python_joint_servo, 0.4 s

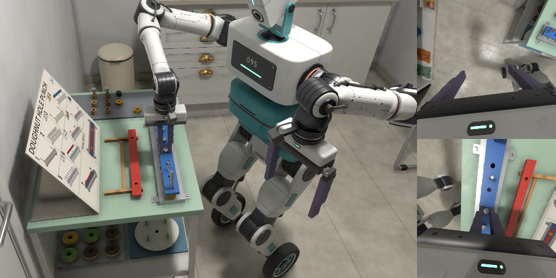R joints 110 18 -114 97 -72 71 8, 443 -58 67, 0 0 -100, 89 -45 0, 17. L joints 148 60 -130 80 114 -107 14, 430 449 300, 0 0 -100, 0 -100 0, 128. Torso joints 298. Base. Camera 998 816 972, -50 -59 -64, -79 61 6
right.servo_j([1.923, 0.320, -1.998, 1.692, -1.259, 1.239, 0.145])
right.gripper.move(0.017)
left.servo_j([2.590, 1.039, -2.267, 1.392, 1.988, -1.875, 0.244])
left.gripper.move(0.128)
torso.move(0.298)
base.move(0.000, 0.000, 0.000)

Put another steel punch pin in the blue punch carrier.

right.servo_j([1.922, 0.320, -1.999, 1.693, -1.262, 1.237, 0.146])
right.gripper.move(0.030)
